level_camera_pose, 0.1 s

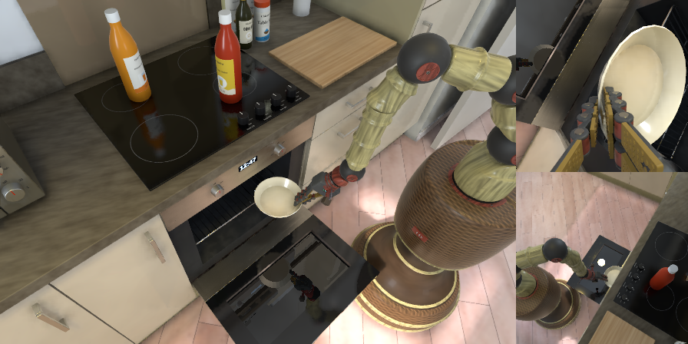R 166 1059 697, -53 84 11, -82 -54 18, 7. Camera 1394, 0 78 62, 100 0 0
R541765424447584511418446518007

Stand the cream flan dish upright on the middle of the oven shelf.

R532771431447583516420445524000
